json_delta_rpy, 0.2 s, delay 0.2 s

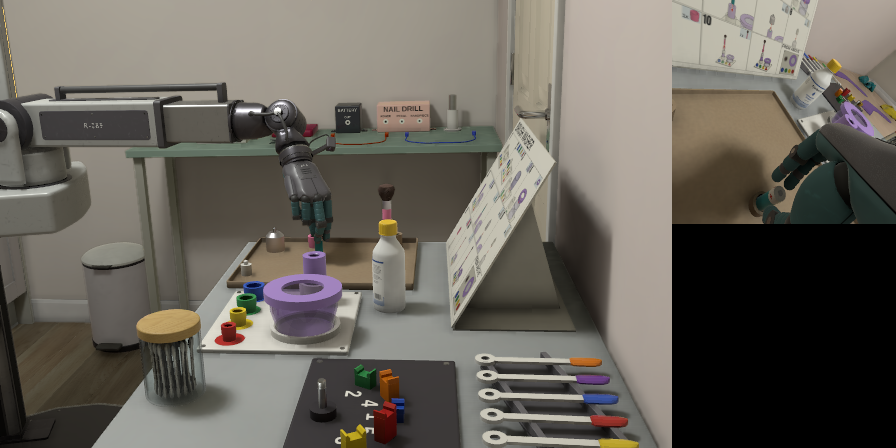R 639 -353 57, 0 0 -100, 24 -97 0, 24, tips 15 28 122, 24 66 123, 6 68 123, -9 32 78, -18 32 70. Base. Camera 495 -1719 466, 13 95 -28, 99 -14 -4

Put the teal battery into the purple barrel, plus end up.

{"arm": {"index": {"index_x": 0.0, "index_y": -1.3, "index_z": 0.4}}}
